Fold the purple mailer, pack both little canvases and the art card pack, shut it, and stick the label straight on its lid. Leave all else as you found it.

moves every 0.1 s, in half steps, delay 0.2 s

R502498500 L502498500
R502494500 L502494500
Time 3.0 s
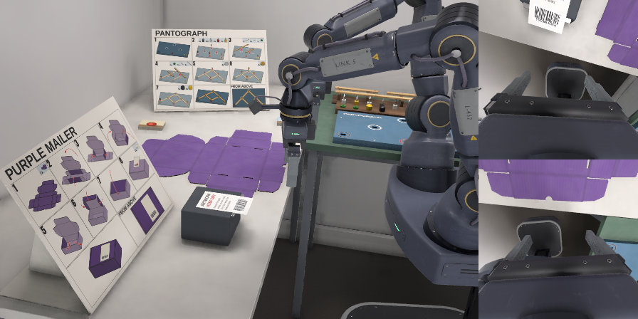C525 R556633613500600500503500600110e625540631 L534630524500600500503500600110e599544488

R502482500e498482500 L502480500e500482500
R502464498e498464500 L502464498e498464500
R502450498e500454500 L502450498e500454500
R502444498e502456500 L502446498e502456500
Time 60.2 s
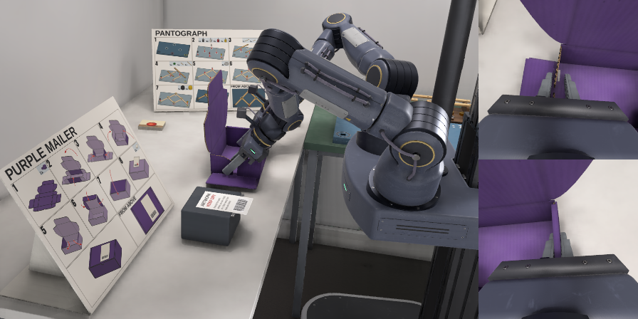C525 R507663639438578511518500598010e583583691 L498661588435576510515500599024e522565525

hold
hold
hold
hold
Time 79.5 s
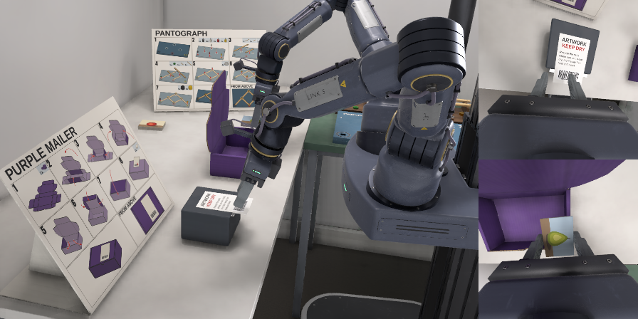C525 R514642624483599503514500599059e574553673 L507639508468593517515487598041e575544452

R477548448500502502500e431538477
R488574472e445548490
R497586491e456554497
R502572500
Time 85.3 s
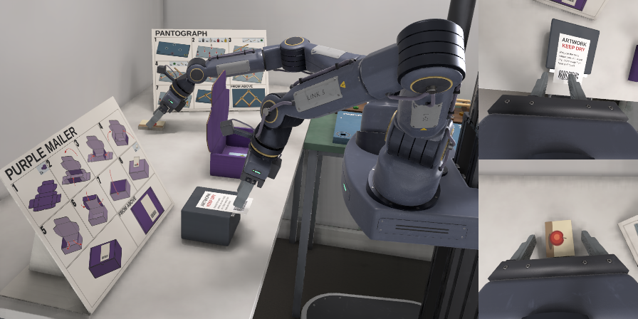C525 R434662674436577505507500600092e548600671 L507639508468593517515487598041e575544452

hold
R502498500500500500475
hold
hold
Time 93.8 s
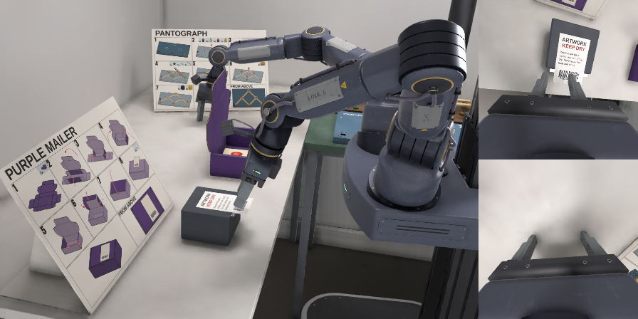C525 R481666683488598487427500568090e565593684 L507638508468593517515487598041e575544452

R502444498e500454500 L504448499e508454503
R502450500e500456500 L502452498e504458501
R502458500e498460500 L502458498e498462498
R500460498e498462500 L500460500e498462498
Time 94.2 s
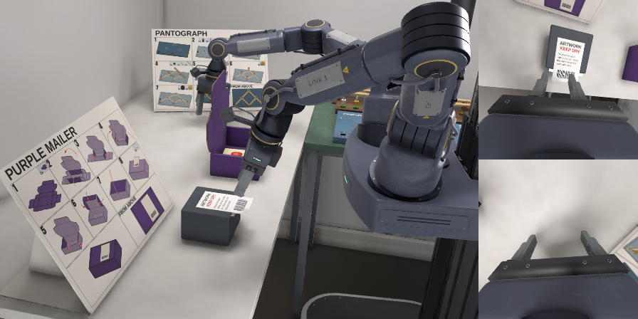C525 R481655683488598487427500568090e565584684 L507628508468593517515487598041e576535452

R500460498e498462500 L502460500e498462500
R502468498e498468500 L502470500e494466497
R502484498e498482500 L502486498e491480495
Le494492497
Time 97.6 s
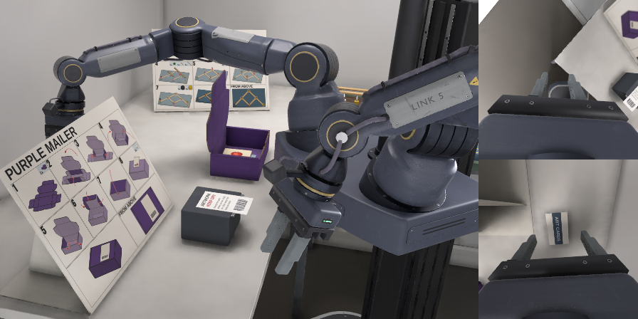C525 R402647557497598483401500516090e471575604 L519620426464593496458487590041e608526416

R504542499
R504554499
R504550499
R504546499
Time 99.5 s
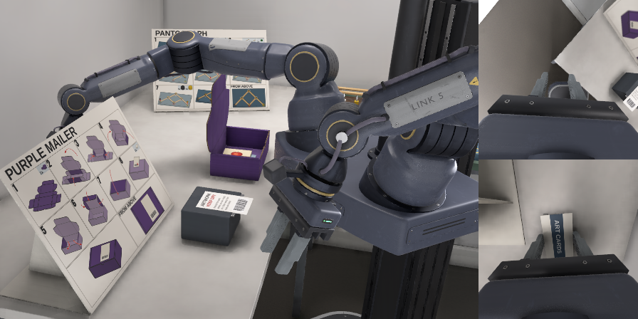C525 R402664557497598483401500516057e470584603 L519620426464593496458487590041e608526416

R504412503500504500500e504456511
R508424515500516500500e511454520
R514456528500530500500e518462529
R515474535500538500500e520472531
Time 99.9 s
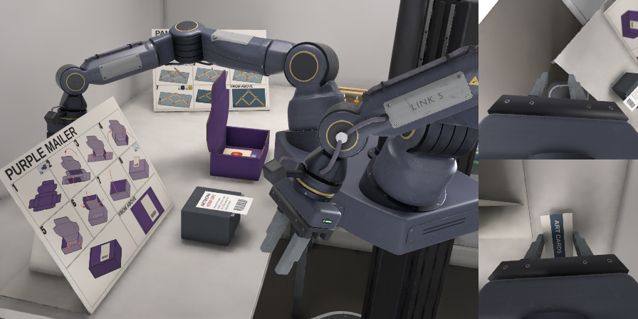C525 R403649558496598483402500522057e472575606 L520620426464593496458487590041e608526416

R515476535498538500500
R517474535498538498500
R517474537500538500500
R515474537500538500500
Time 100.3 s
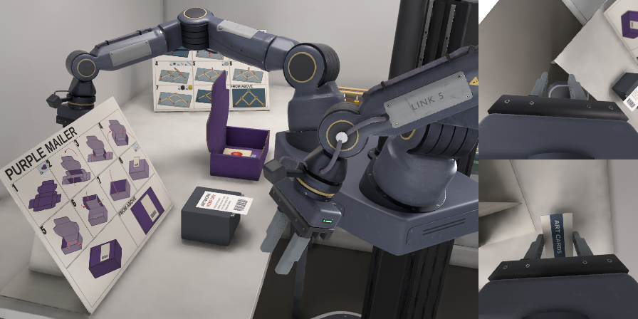C525 R406644566492598484412500548057e477568613 L519620426464593496458487590041e608526416

R515474537500538500500
R515474537500540498500e525474522
R517474535500538498500
R515474535500538500500
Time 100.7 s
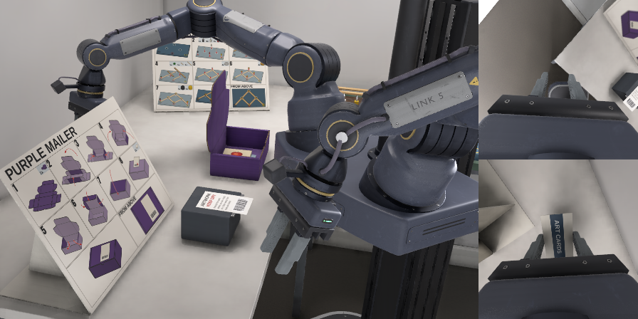C525 R409638575487598488433500574057e482562618 L519620426464593496458487590041e608526416

R515474535500538500500
R517474537500538500500
R515476535500536500500
R509484520500522500500
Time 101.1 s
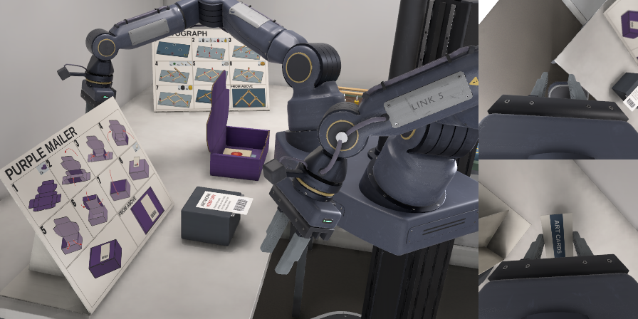C525 R412633581485599492453500588057e487554622 L519620426464593496458487590041e608526416

hold
hold
hold
B497499497
B489497488
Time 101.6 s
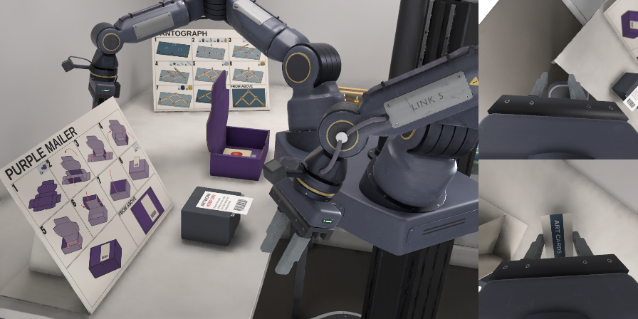C525 R413632584484599493462500593057e489552622 L519620426464593496458487590041e608526416

B477495474
B465492460
B455490448
B447488440
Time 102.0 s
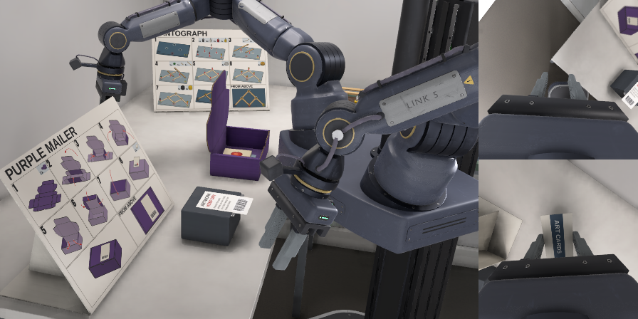C525 R421632597484599495467500594057e503552635 L519620434464593499463487592041e607526421

B440487433
B438487430
B437488428
B437488428
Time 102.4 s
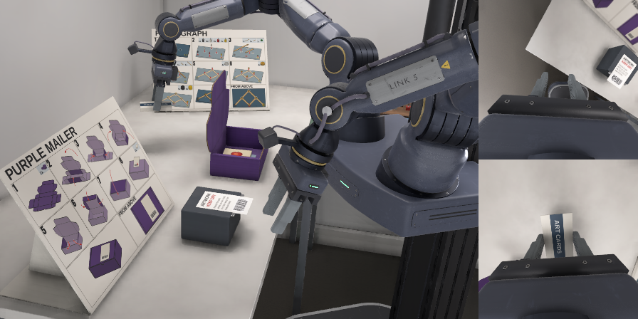C525 R461632647483599498487500599057e544552664 L522620466464593506483487598041e605526434

B442488435
B448489441
B456490450
B468492463
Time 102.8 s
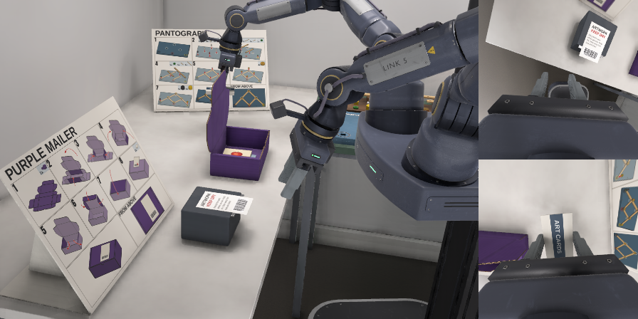C525 R501632680483599501505500600057e591552684 L530620492466593512501487599041e606526447

B479495475
hold
hold
hold
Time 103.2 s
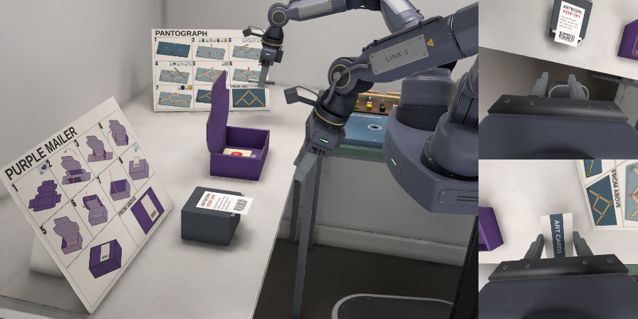C525 R526632696483598502515500599057e611552689 L536620506467593515510487599041e606526452

hold
hold
hold
hold
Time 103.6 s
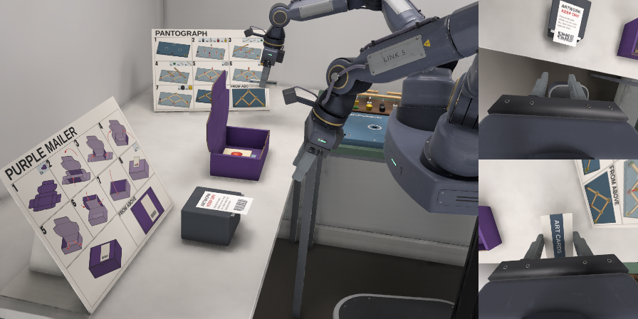C525 R526632696483599502515500599057e611552689 L536620505467593516510487599041e606526452

hold
R494502459 L485504520500514502460
R484508417 L465510543500530502500
R479510400e468494487 L456516550500536502500
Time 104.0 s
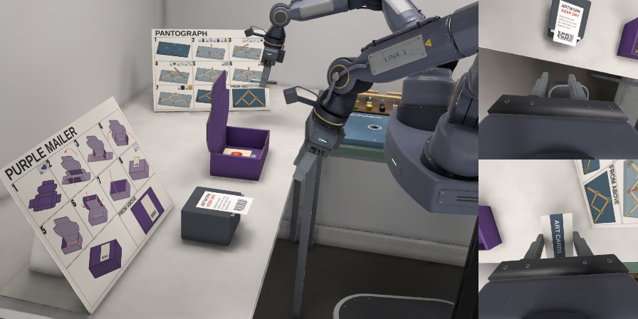C525 R525632693483599502515500599057e610551689 L535620507467593517514487598041e605527451

R480508402 L458514550497536504500
R481508400 L460512553499536506500
R481508400 L458512552499536504500
R481510400e453502479 L458512550499536504500e434558508
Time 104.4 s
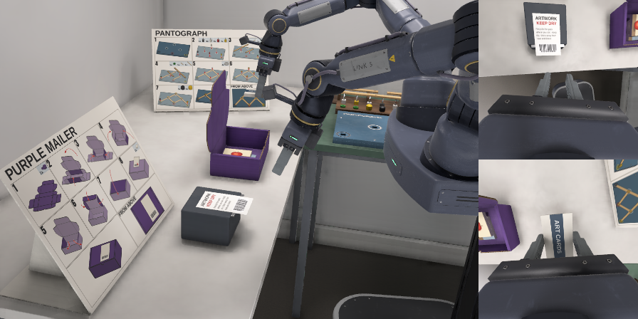C525 R520635669483599503515500599057e602549685 L524624519471592525543489590009e590538450

R481510400e451508478 L458512552499536504500
R481510400e447510474 L458512552499536504500
R482508402e444508469 L458512552497536504500
R483510400e443510465 L458514550497536504500
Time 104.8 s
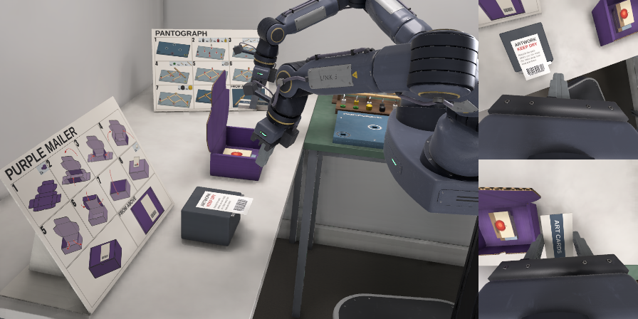C525 R516637650483599503515500599057e592550680 L515627529476592531563490577000e576550452

R480510402e441512461 L460512551499536504500
R480510402e440514457 L460512551499536504500
R482508404e440514453 L458512550499534504500
R482512404e443518451 L458514552499534504500
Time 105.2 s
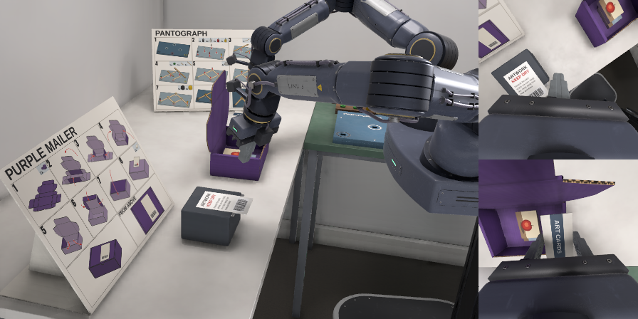C525 R511640629483599503515500599057e579552672 L506630540483592535582493557000e564560460

R483520414e447524452 L460512551499534504500
R490550448e458538467 L458512552499536504500
R498576484e473550488 L458512550497536504500
R504572499 L457512554497536506500
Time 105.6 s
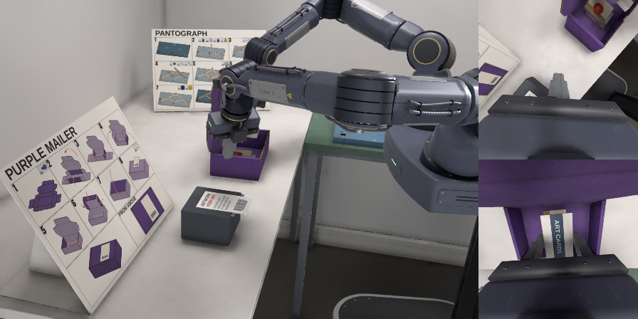C525 R508648612483599503515499599057e568557662 L495633553493592538595495530000e554569471

R504548503 L458510552499536506500
R502526502 L460512551499534504500
R502514500500502500518 L460512551499534504500
R502504500 L458512552499536504500
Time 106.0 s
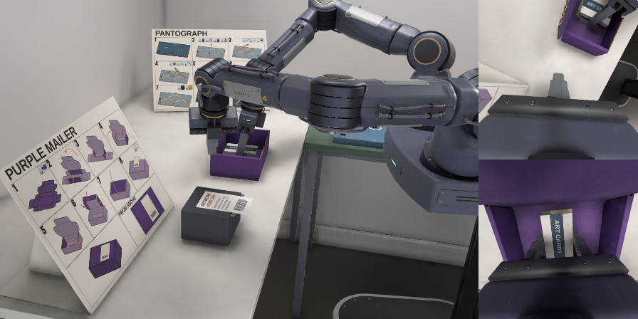C525 R508658612483599503515500599057e566564661 L487636562499592538600498508000e546576488

R502502500500500500500 L461512547499532504500
L477508529499520504500
R502494498 L493502509
R503472496
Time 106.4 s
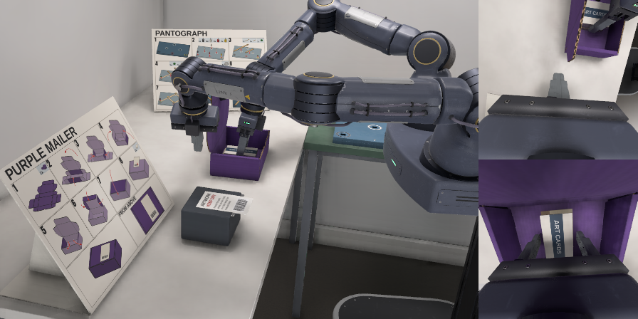C525 R508659612483599503515500599075e565564661 L479639572506592538599499485000e543580508

R502448498500500500517 L502498498
R502422500500498500500e517460507
R504410503500496502500e521460509
R506436513497482504500e529472523
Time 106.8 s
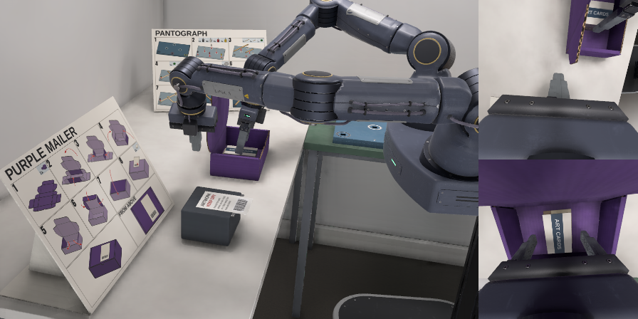C525 R508646612483598502514500599092e568558662 L479638572506593537599500485000e543580509

R509472524495470505500e531492533 L502498500500502500500
R510492530495464507500
R510492530495462507500
R512492528495462507500
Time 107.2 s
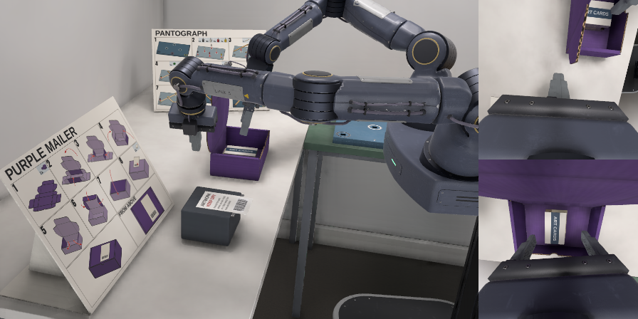C525 R510640617479598495492503600092e575554669 L479638572506593537599500484000e543580509

R512490528495464507500
R512492528495464507500
R510490528495462507500e535524536
R510490528495462507500
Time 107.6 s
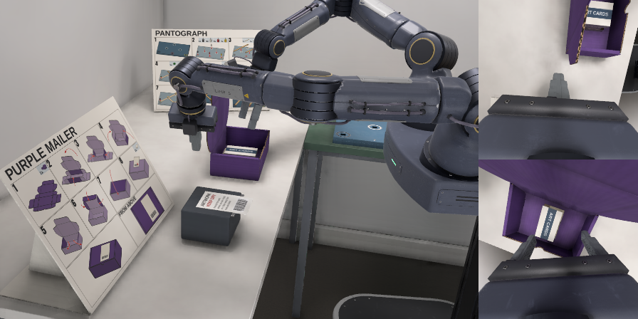C525 R511638623476596486468506595092e583555677 L479638572506593537599500484000e543580509

R512492528495464507500
R512492530495462509500
R510490528495462509500
R510490528495462507500
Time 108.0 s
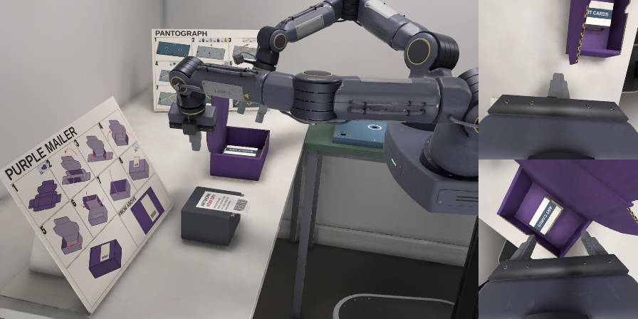C525 R513637629476594475443507582092e591560684 L479638572506593537599500484000e543580509

R512492526495462507500e525540522
R511498524495462507500
R509506522495464507500
R506514515495464507500
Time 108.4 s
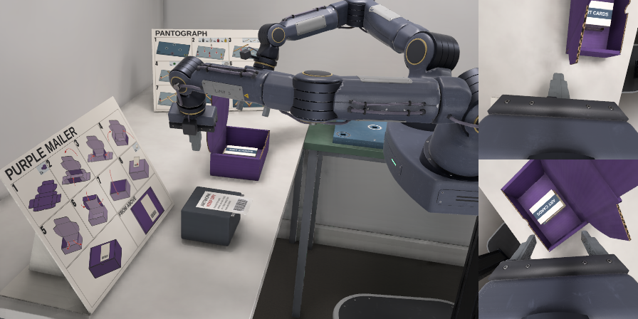C525 R515636636480591464420506560092e597568689 L479638572506593537599500484000e543580509

R506524513495462507500
R505528509495462507500
R505528509495462507500
R505526509495464507500e492546497 Le499504504
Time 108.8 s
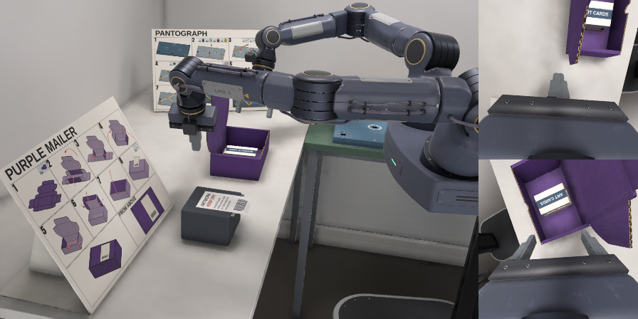C525 R516640639486589456408504538092e598576690 L479638572506593537599500484000e543580509

R505524509495468507500e494540497
R505516505497478506500e493526495
R502504500e494510497
hold
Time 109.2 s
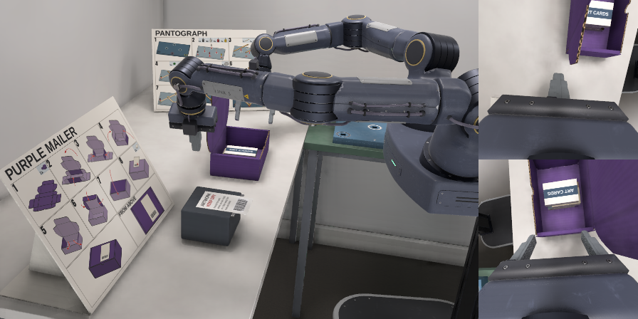C525 R517646641492586450401501516092e597584689 L479639572506593537599500484000e543580509

R502502498
hold
hold
hold
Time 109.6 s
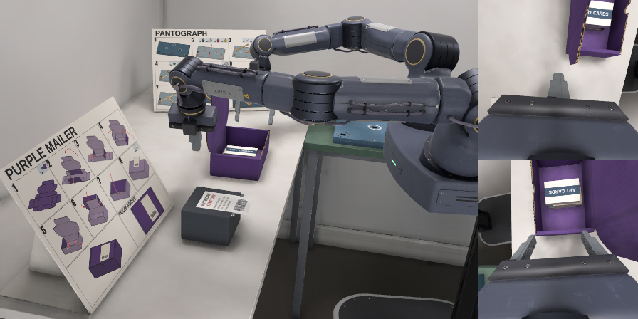C525 R517646641492587450401500516092e597584689 L479638572506593537599500484000e543580509

hold
L505498497
R503498496
hold
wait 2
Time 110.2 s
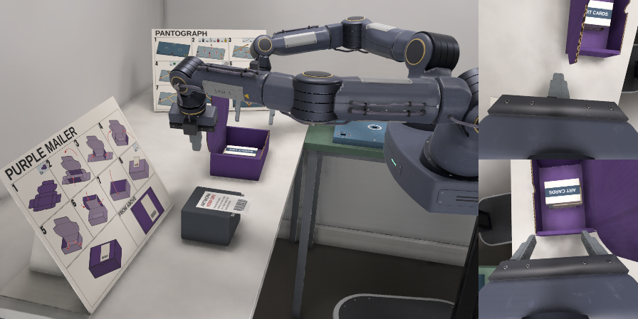C525 R517646640492587450401500516092e597584689 L479638572506593537599500484000e543580509

R493510491500502500500 L496498499500504500500
R488524484500506500500 L493498505500506500500
R490532484 L504498529500504500500
R497528491 L519498545
R501524496 L536498532
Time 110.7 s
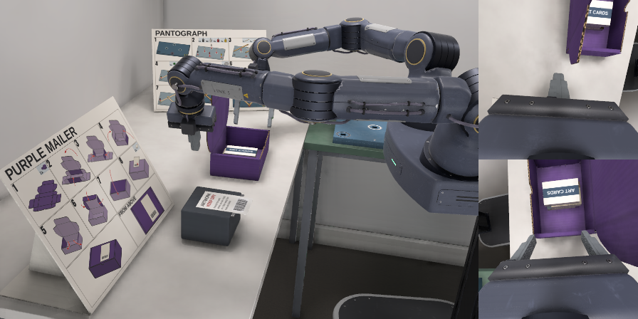C525 R515649638491586450402501518092e595586688 L478638575507593537598500482000e542580514

L544500507500500502500
L539500496505500507500
L532500501508500513500e504504432
L528500504510500516500e507504438
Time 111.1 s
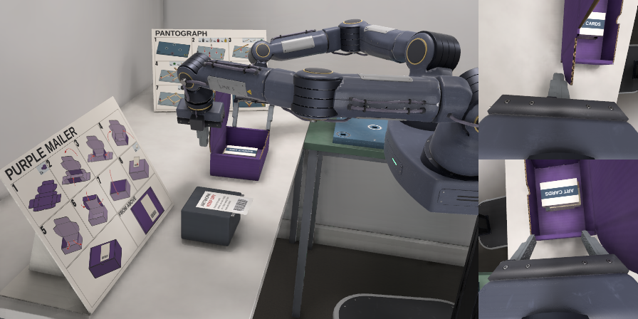C525 R515650638492586450402501518092e594586688 L486638579506593537598501481000e543579506

L527500508512502516500e508500447
L523500511512502516500e509504455
L520500515512502516500e507506465
L518500517512502516500
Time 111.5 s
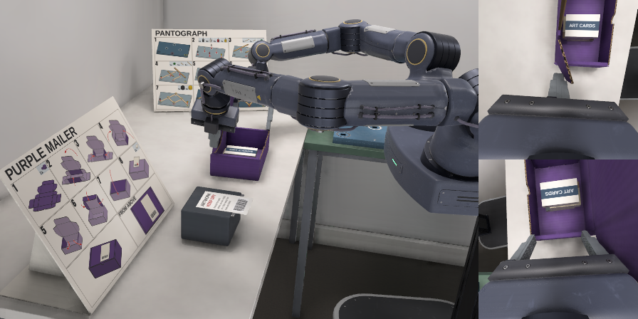C525 R515650638492586450402501518092e594586688 L491639580493589545597516482000e545579494

L516500517509502518500
L521502523508502526500
L526504532507500533500
L516504541503498535500
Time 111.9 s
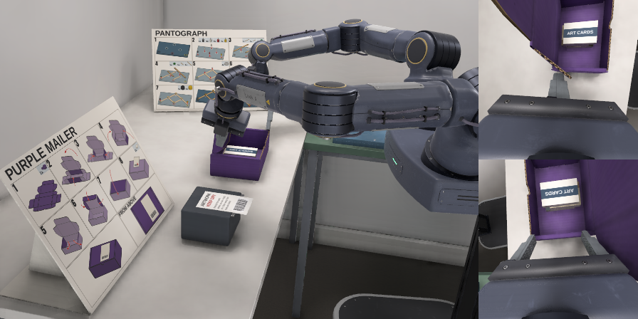C525 R515650638492586450402501518092e594586688 L494639583483585550594529482000e546579488

L500502542497496532500e493472533
L482502542491492533500e488482553
L470502540487488532500e489484563
L463502547487486530500e489494575
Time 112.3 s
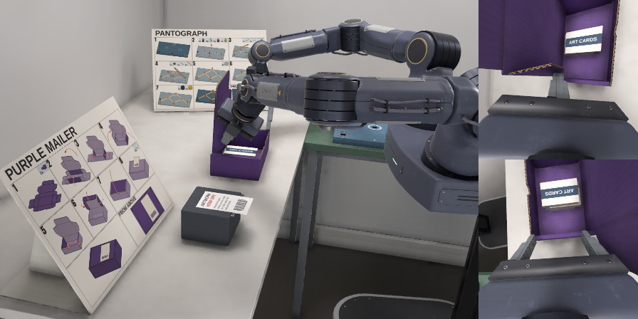C525 R515650638492586450402501518092e594586688 L496640591462578550584552484000e545573494

L464504551488486527500e490508581
L476502537493492517500
R503520496 L492498515497498506500
R506498503 L522490489500500488500
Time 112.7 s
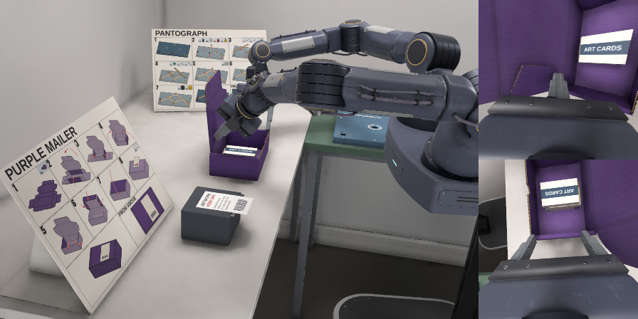C525 R515650638490586450402500518091e595587688 L489641601443572539574566486000e543573508

R506478513503500494460e504486503 L550482475502504474540
R508466542507500495460e506480503 L562484467503506468540
R508464570510500498460 L558492462505508466540e505494450
R497470576510500498500 L546496460505506466540e508506447
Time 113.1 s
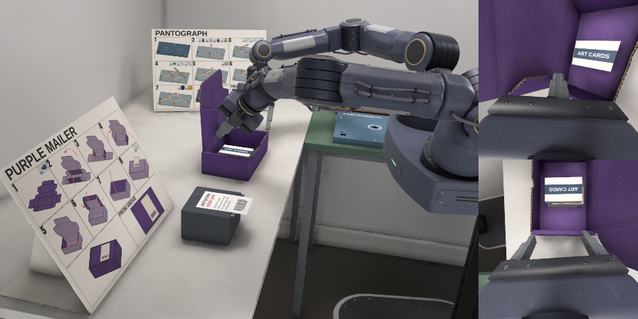C525 R515648641490587451402500519092e596584689 L495639599452578539581557485000e544570502

R480478568510500498500 L537506455505506464540
R449476543510500498460 L523506453505506464540
R426480521508500499460 L514512449505504464540
R413484511508500499460 L507516451505502464540
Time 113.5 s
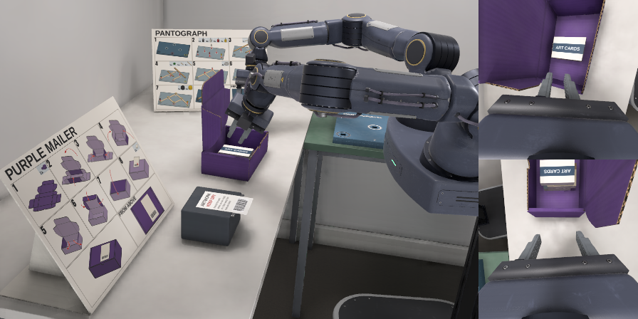C525 R512642656492590458402500519056e593580687 L505639591474586544592536483038e546572491

R420486508508500499460 L504518458505502464532
R451490505506500499460 L495522481505502466500
R480494501504500501471 L488528500503502468500
R498500500 L493520509501502480500
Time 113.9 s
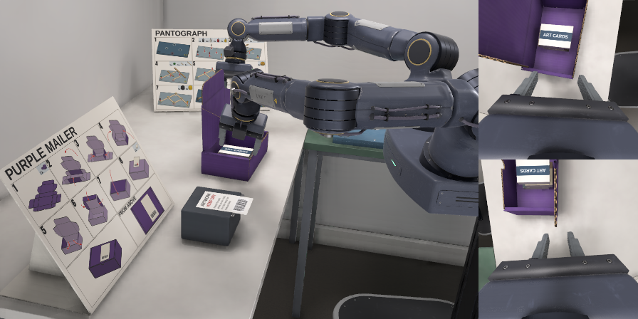C525 R495638659494592463402501518015e577579676 L505644581501587549598509482092e546581487

L497508504
hold
hold
hold
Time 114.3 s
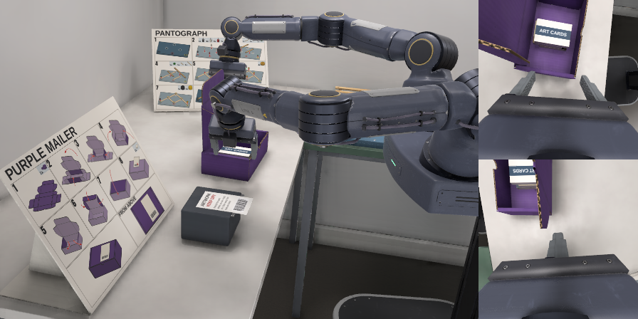C525 R494638659493593463402500518000e576579676 L504646583509587549598500481092e545584492

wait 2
R503498507500510500500 L476508509500510500500
R503498509500518500500 L457520520500518500500
R498500486500514500500 L469528520
R499498455 L493528509500504500500
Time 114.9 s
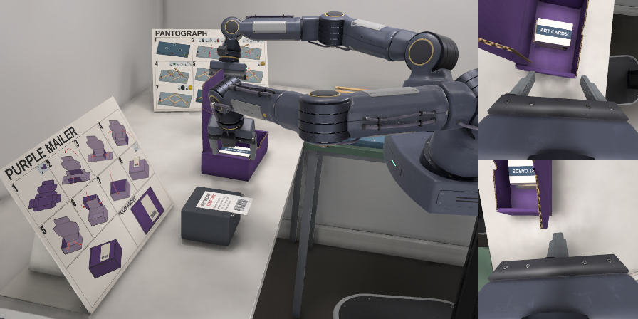C525 R494639660491593464403500525000e578579677 L499648585512587548597500475092e544587499

R515494452e511498508 L502524500
R535498471500500502500e529498525
R535500481499500508500e542500533
R527500482498500516500e548502533 Le504518503
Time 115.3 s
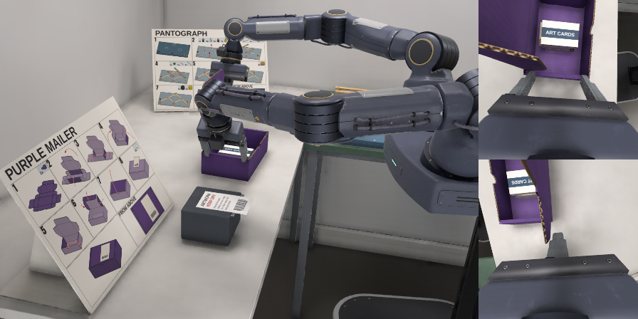C525 R497638652490593464404500527000e581578680 L498650586514586549596500473092e544589502

R523502481497500520500
R521502481497498520500
R515500478499498520500
R509498477499498520500
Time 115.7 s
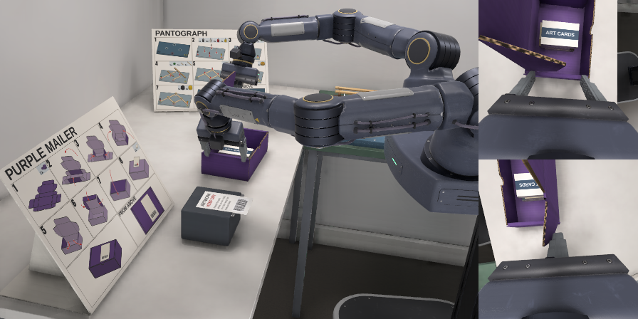C525 R502639650479591463404489527000e591578687 L498650586514586549596500473092e544590502

R508498475497498520500
R508500475497498520500
R509504467504498525500
R507506456509500532500e530500513
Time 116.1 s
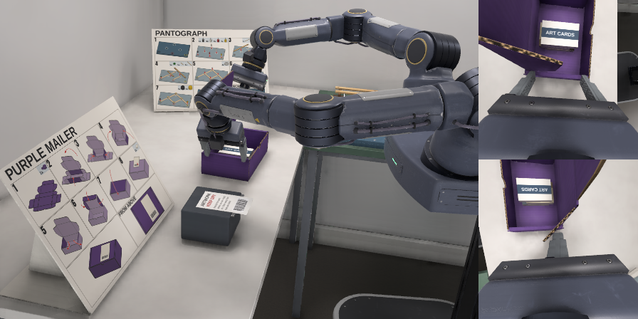C525 R504639645465585462407473526000e599579690 L498650586514586549596500473092e544590502

R495504455513502532500e510494503
R480502461518504529500e487482494
R464502468522508526500
R455502477525510522500
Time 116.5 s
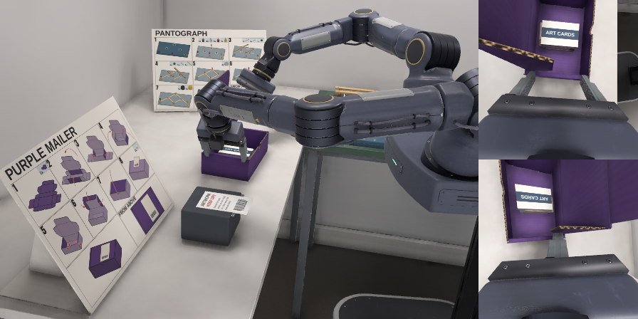C525 R503640637445579471416451524000e601577691 L498650586514586549596500473092e544590502

R447504474525512520500
R446504470522512517500
R461502476514508512500
R487498490506504503500
